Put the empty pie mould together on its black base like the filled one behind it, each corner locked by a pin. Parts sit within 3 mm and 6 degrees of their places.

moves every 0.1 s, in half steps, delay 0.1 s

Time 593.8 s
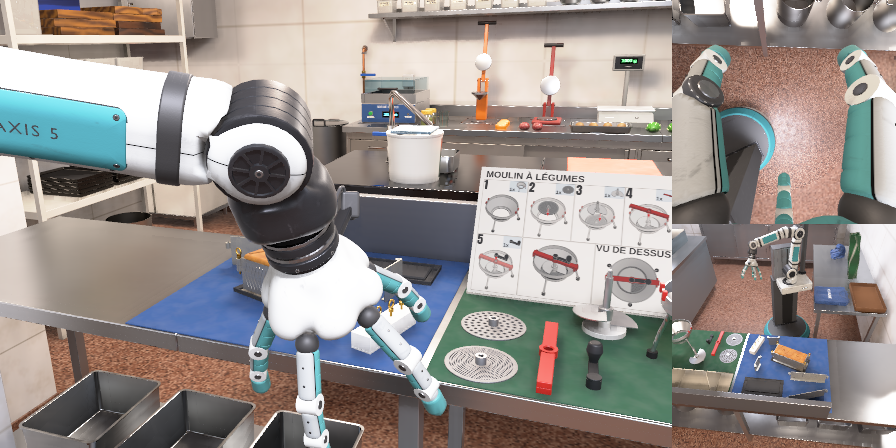C517 R501573377524590535530528409158t500410647i585472647m553573647r447573647l415472647e386506342

hold
R500496500
R500490500e500490500
R500478500e500476500
R501468502e500466500
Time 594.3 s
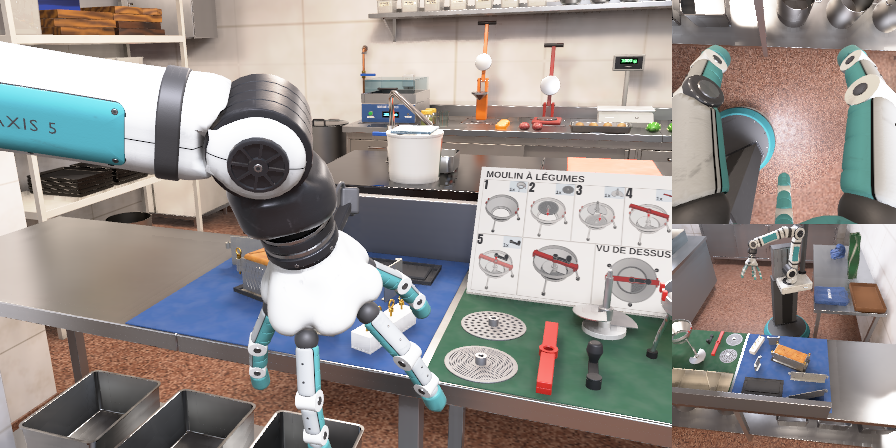C517 R501570377524590535530528409158t500410647i585472647m553573647r447573647l415472647e386503342

R501460502e500462500
R500450500e500460500
R502448499e500458500
R502454499e500458500
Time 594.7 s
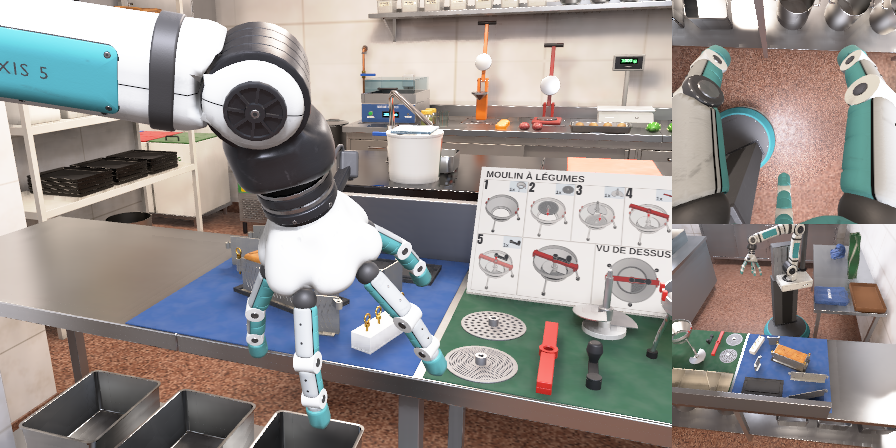C517 R501561377524590535530528409158t500410647i585472647m553573647r447573647l415472647e386495342

R501458502e500458500
R500458500e500458500
R500456500e500458500
R500460500e500458500
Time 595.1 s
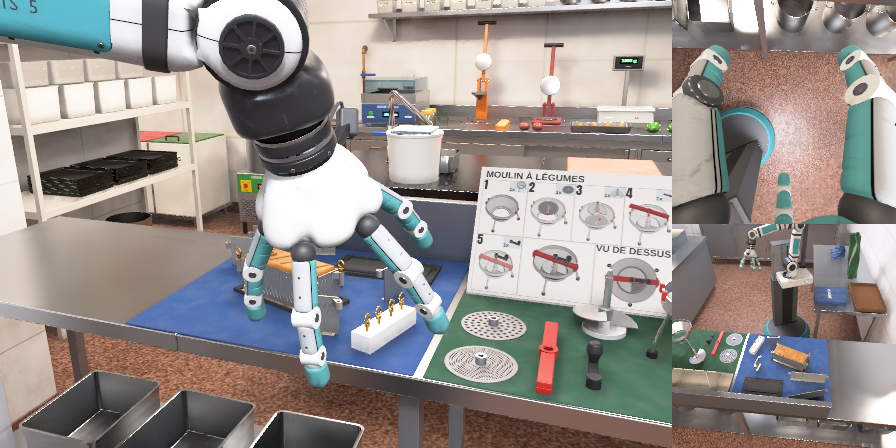C517 R501551377524590535530528409158t500410647i585472647m553573647r447573647l415472647e386486342

R501460502e500458500
R501460502e500458500
R500458500e500458500
R500456500e500458500
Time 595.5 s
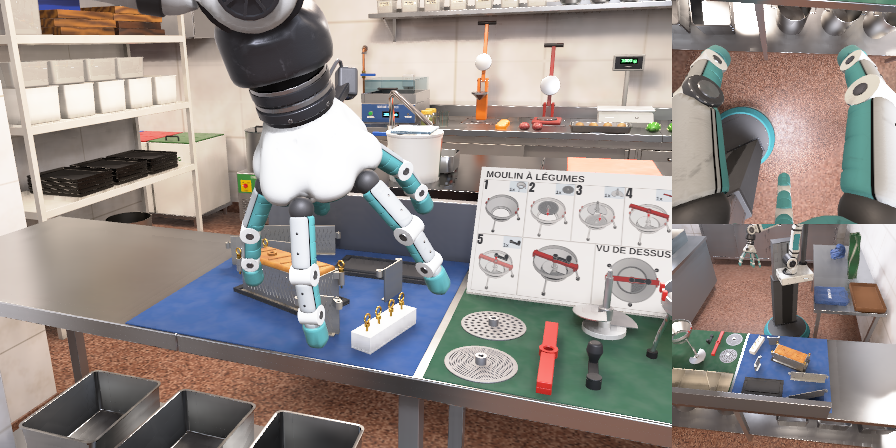C517 R501543377524590535530528409158t500410647i585472647m553573647r447573647l415472647e386477342

R502458499e500458500
R502460501e502458499
R501458502e500458500
R500458500e500458500
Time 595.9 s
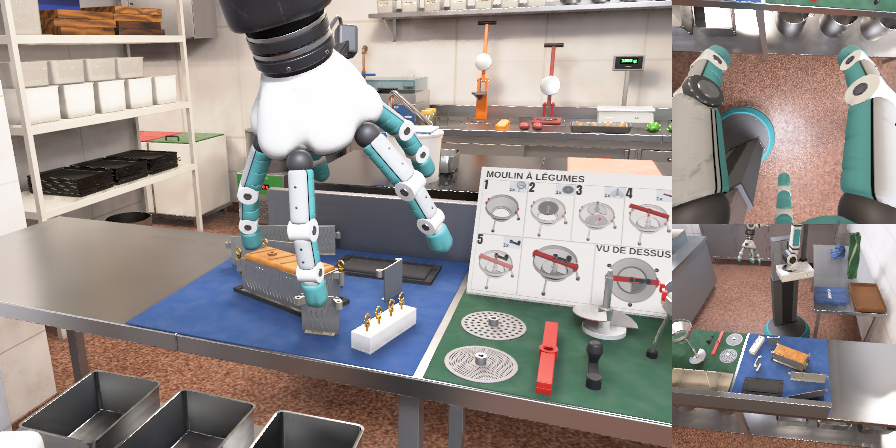C517 R501534377524590535530528409158t500410647i585472647m553573647r447573647l415472647e386468342

R500458500e500458500
R500458500e500458500
R501458502e500458500
R500460500e500458500
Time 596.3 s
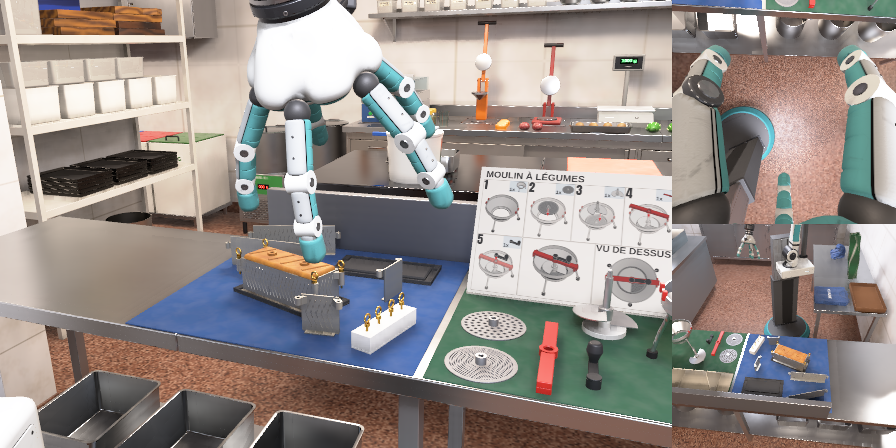C517 R501525377524590535530528409158t500410647i585472647m553573647r447573647l415472647e386459342

R500468500e502458499
R500476500e502464499
hold
R501496502
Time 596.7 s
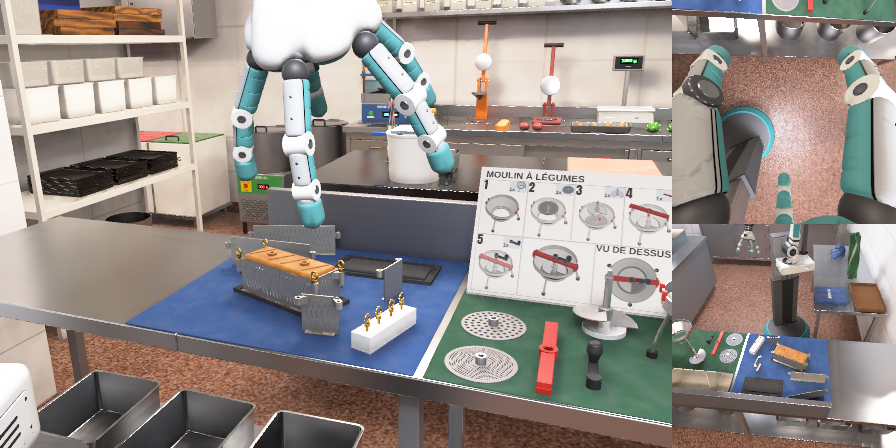C517 R501520377524590535530528409158t500410647i585472647m553573647r447573647l415472647e386452342

hold
hold
hold
B503499498
B509496492
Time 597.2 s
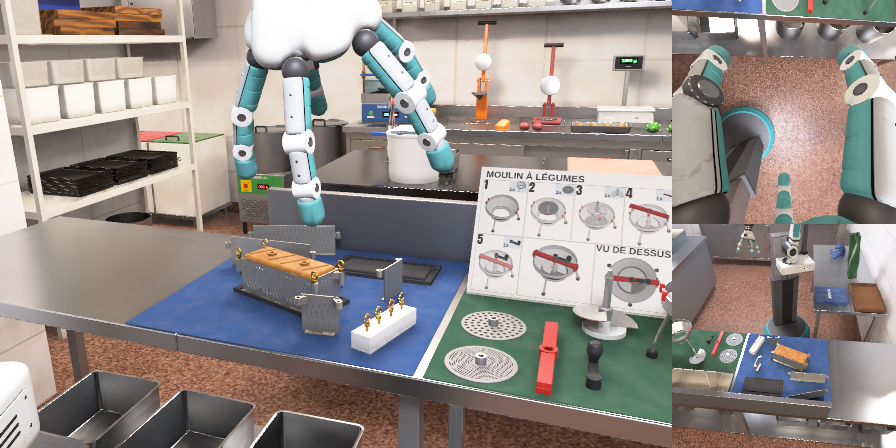C517 R501520377524590535529528409158t500410647i585472647m553573647r447573647l415472647e386452343

B518493484
B528489477
B537485470
B543481464
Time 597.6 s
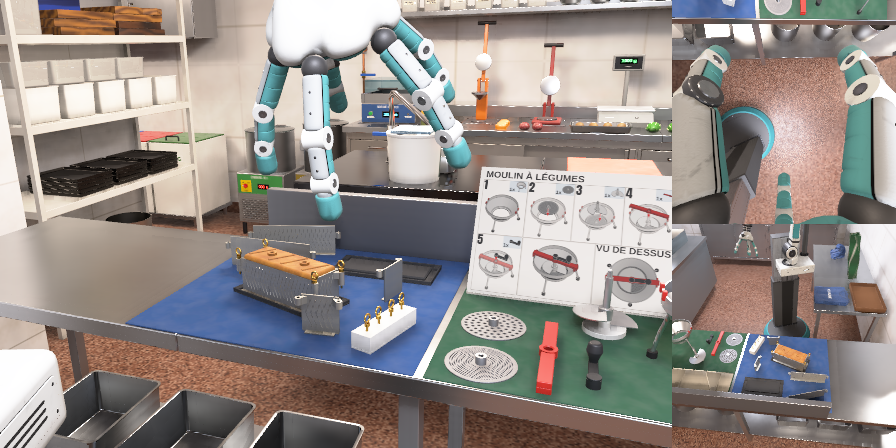C517 R508519382526590534524528407158t500410647i585472647m553573647r447573647l415472647e391452355

B548479458
B553477455
R502500499 B556476453
B556475452
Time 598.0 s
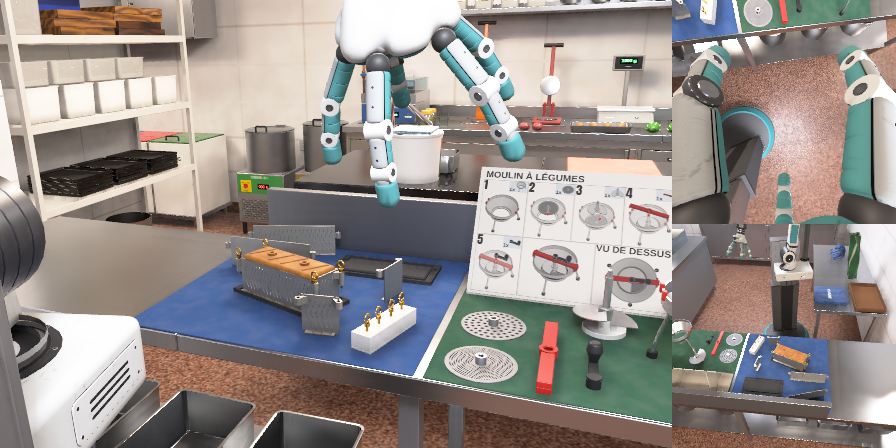C517 R523520390530590530511528405158t500410647i585472647m553573647r447573647l415472647e404452378

B555475452
B554477454
B550479457
B544481462
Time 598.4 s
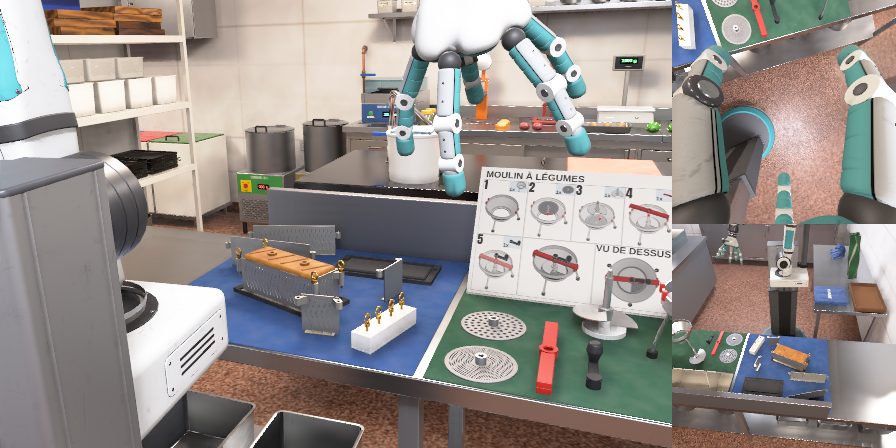C517 R541520396534591525498528404158t500410647i585472647m553573647r447573647l415472647e420452400

B538484468
B530488474
B521491481
B512495490
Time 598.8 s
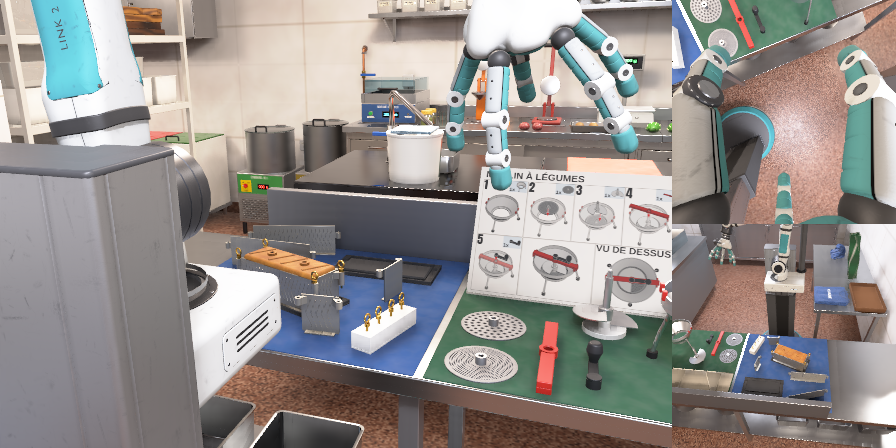C517 R551520398536591523490528404158t500410647i585472647m553573647r447573647l415472647e431452412

B507500497
B511508500
B522516500
B534524500
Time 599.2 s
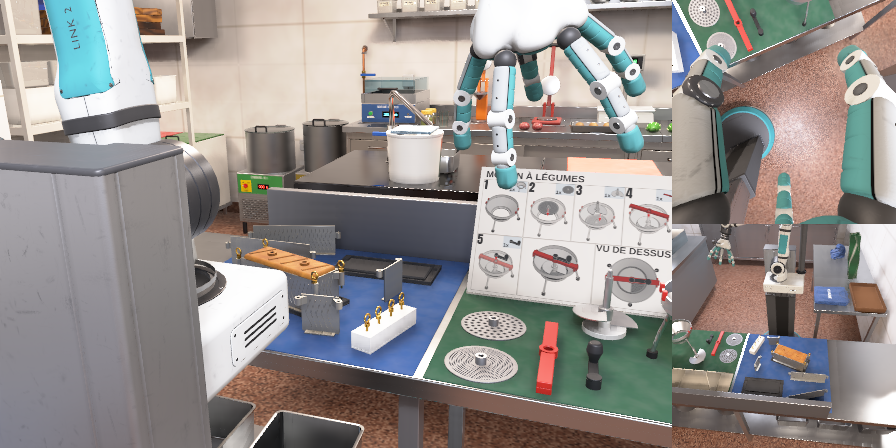C517 R550520401536590523490528405158t500410647i585472647m553573647r447573647l415472647e431452418

B544530500
B549533500
B548533500
B544531500
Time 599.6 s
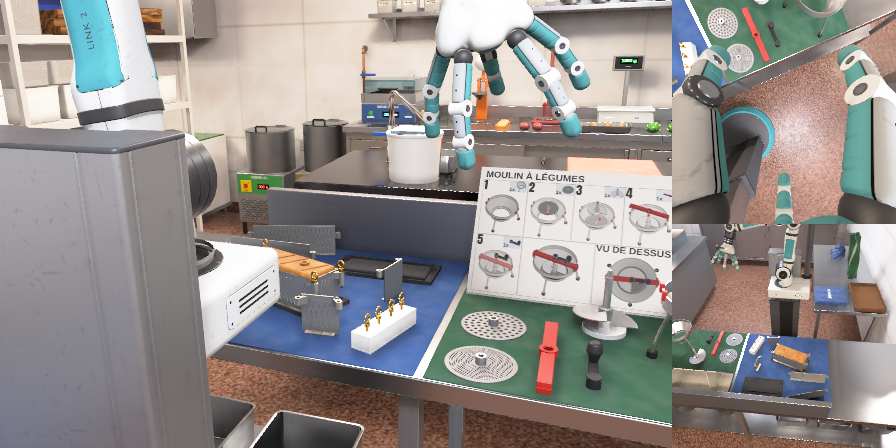C517 R545520427536591522490528404158t500410647i585472647m553573647r447573647l415472647e426452441

B537526500
B527519500
B514510500
hold
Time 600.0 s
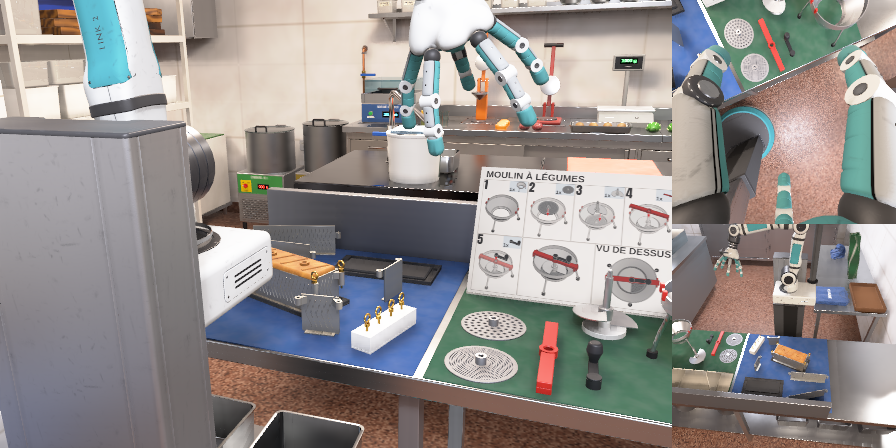C517 R542520442536591522490527404158t500410647i585472647m553573647r447573647l415472647e423452456

hold
hold
hold
hold
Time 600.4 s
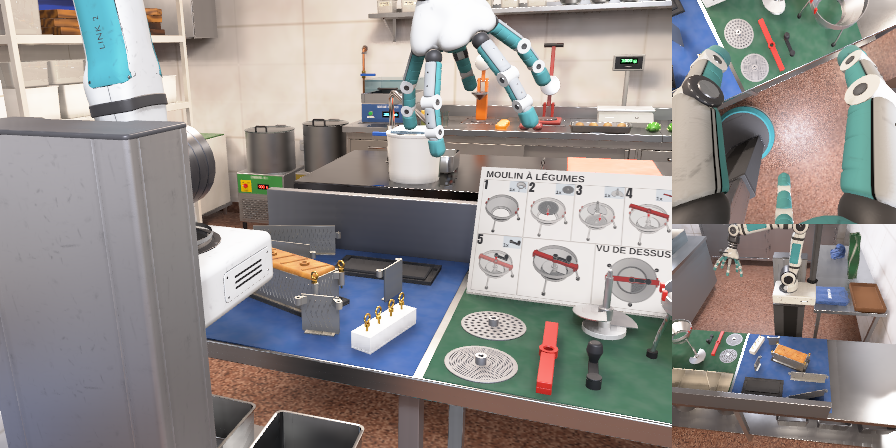C517 R542520440536590523490528404158t500410647i585472647m553573647r447573647l415472647e423452455

hold
hold
hold
Ri502499499l498499499
Ri510497495l490497495
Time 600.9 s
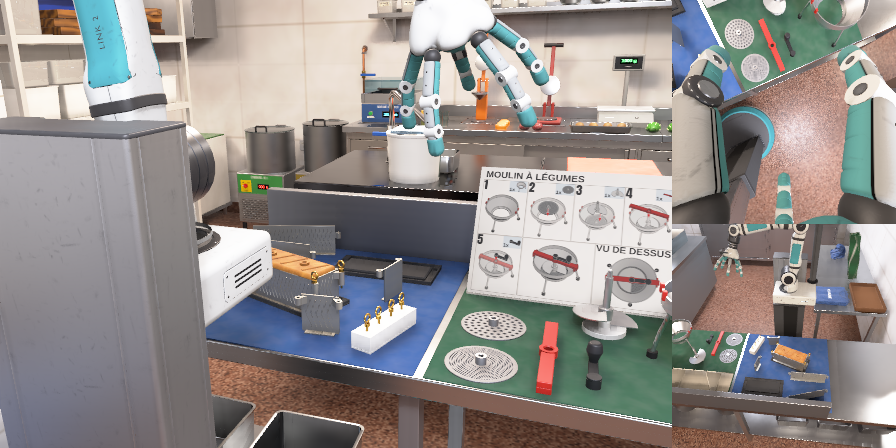C517 R542520441536590523490528404158t500410647i586472647m553573647r447573647l414472647e423452456

Ri519494490l481494490
Ri518494489l482494489
Ri517495487l483495487
hold
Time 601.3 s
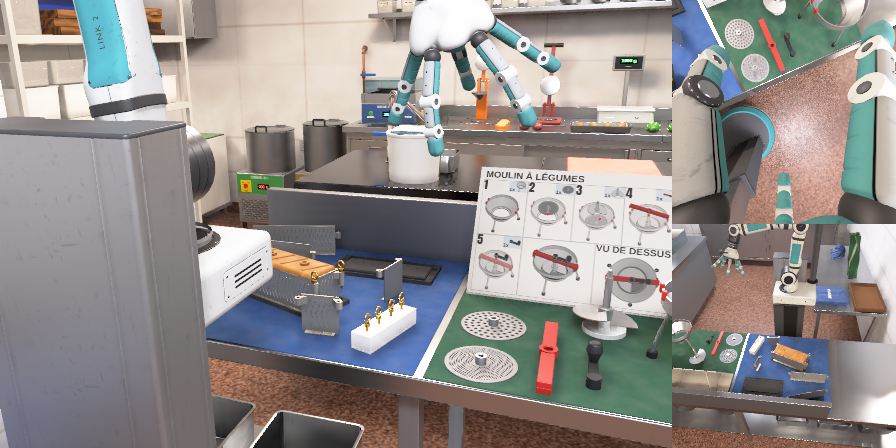C517 R542520441536590523490528404158t500410647i605466636m553573647r447573647l395466636e423452456

Ri509497492l491497492
hold
Ri505498496l495498496
R509498504497498497500t500504500m498497500r502497500
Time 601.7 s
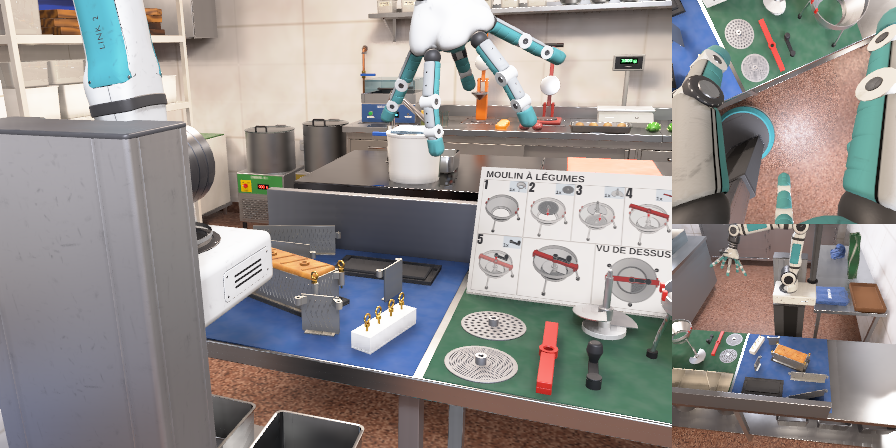C517 R542520441536590523490528404158t500410647i612464630m553573647r447573647l388463630e423452456

R524498505494496493500t500507500m496494500r504494500
R544498514490492488500t500510500m494492500r506492500
R564496525485486484500t500510500m494492500r506492500
R577496544482478480500t500508500m494492500r506492500
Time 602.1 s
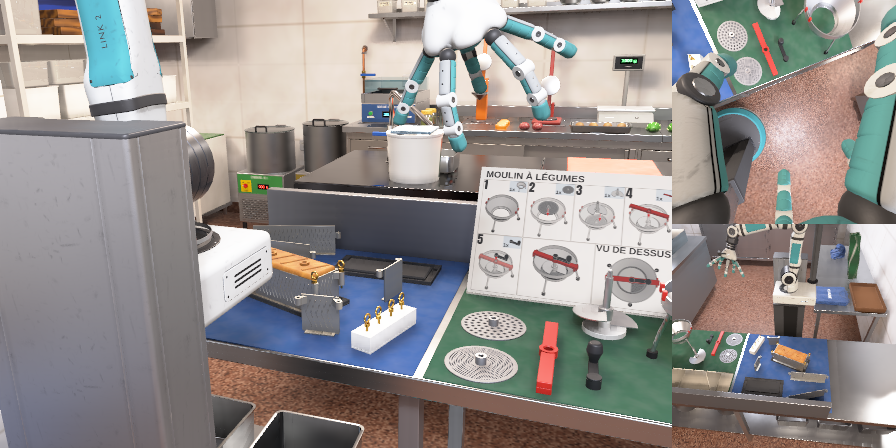C517 R551519443542589518498521402142t500421647i613463629m546564647r454564647l387463629e426452453

R582498562480472481500t500506500m494492500r506492500
R580498575480470481500t500505500m494491500r506491500
R573498585482468480500t500506500m494491500r506491500
R562502592484468482500t500507500m494491500r506491500
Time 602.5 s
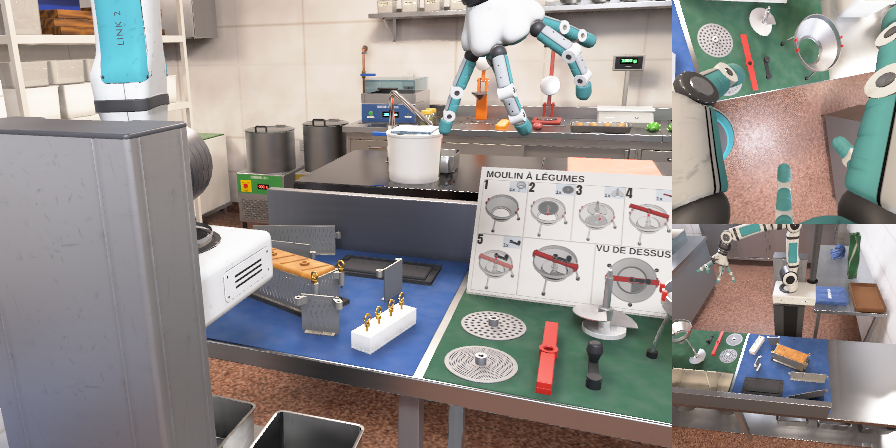C517 R568519458550585516521506402119t500429647i613463629m539554647r461554647l387463629e436451451

R553504597485468484500t500507500m493491500r507491500
R544506602485466485500t500508500m493491500r507491500
R537508606486466487500t500508500m493491500r507491500
R529510606487468489500t500508500m493491500r507491500
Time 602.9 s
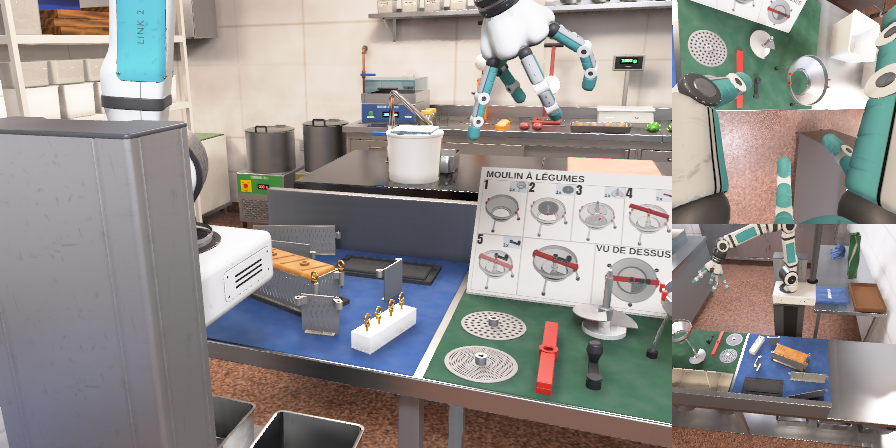C517 R578520480554582518544491410095t500439647i613463629m531543647r469543647l387463629e445451452

R519512609487468491500t500508500m493491500r507491500
R511514609488468493500t500509500m493490500r507490500
R504516609488468493500t500510500m493490500r507490500
R498518607488468493500t500510500m493490500r507490500
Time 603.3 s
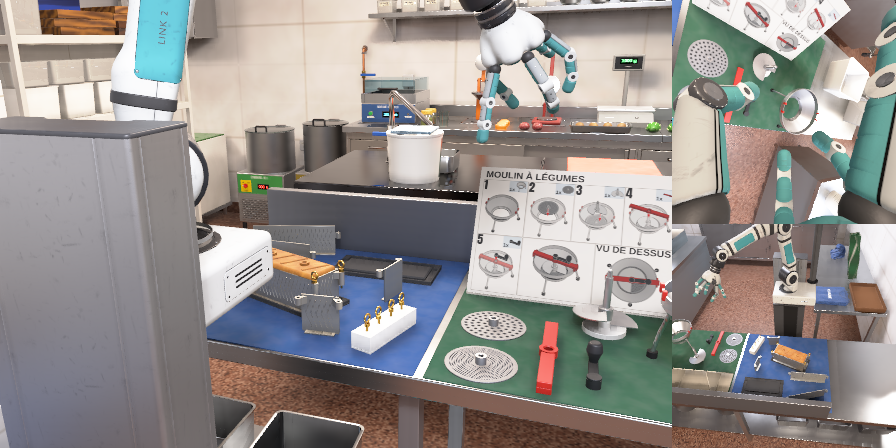C517 R581523503553581522562480424069t500450647i613463629m523532647r477532647l387463629e454452456

R489520607488468495500t500510499m493491499r507491499
R483522607489468497500t500511499m493491499r507491499
R478524604489470497500t500511500
R473524601489470497500t500511500m497496500
